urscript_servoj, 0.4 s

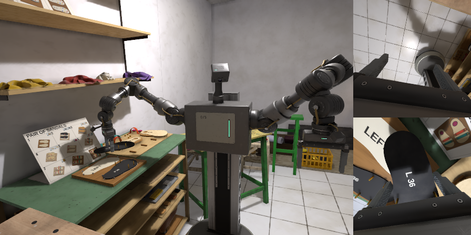R joints 18 122 -36 113 -67 21 -45, 247 -647 103, -5 -4 -100, -56 -83 6, 98. L joints -25 137 29 105 -72 38 134, 456 439 221, 0 0 -100, 0 -100 0, 110. Torso joints 643. Base. Camera 1273 282 568, -89 -40 -22, -40 92 -5
servoj([0.3148, 2.1368, -0.6322, 1.9664, -1.1764, 0.3686, -0.7772]) # right
rq_move(27) # right
servoj([-0.4345, 2.3920, 0.5020, 1.8393, -1.2530, 0.6693, 2.3395]) # left
rq_move(0) # left
set_torso([0.643])
set_base([0.000, 0.000, 0.0000])

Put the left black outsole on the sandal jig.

servoj([-0.1642, 2.0505, -0.2361, 1.7248, -1.0972, 0.3992, -1.2346]) # right
rq_move(50) # right
servoj([-0.4324, 2.3909, 0.5018, 1.8404, -1.2538, 0.6701, 2.3392]) # left
set_base([0.000, 0.000, 0.0001])
